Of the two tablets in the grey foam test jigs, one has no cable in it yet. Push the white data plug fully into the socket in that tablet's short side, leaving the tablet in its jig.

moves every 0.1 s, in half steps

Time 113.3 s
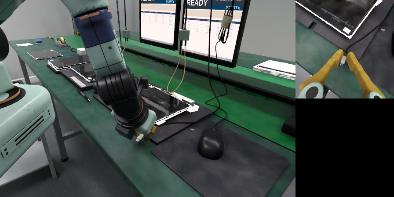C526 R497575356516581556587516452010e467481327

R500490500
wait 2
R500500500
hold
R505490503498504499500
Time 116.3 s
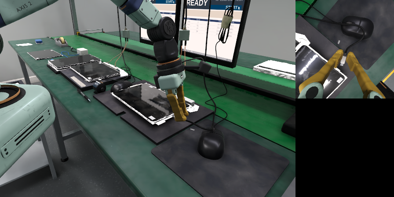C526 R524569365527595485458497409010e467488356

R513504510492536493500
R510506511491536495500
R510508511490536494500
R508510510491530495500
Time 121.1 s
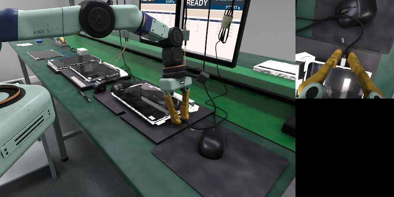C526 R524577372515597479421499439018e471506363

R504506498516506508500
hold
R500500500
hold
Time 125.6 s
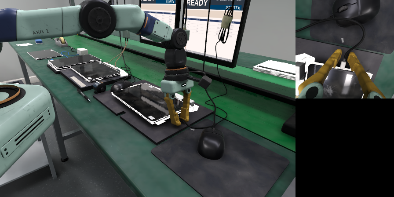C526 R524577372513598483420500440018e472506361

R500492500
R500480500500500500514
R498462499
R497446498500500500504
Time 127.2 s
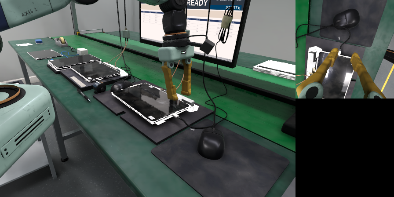C526 R522555370513598483420500440035e468491358

hold
hold
hold
hold
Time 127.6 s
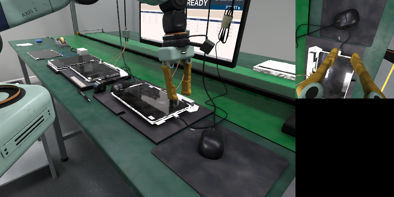C526 R522555370513598483420500440035e468491358

done
